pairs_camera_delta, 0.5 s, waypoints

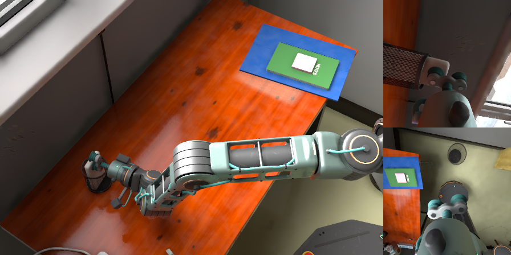R 733 -354 1470, 1 58 81, 99 13 -10, 40. L -280 95 1505, -90 -34 26, -1 -58 -82, 40. Camera 1414, -1 -58 -81

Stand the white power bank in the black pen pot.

L: position x=+43 y=+7 z=-24 rotation rx=+0.1 ry=-0.1 rz=+0.0
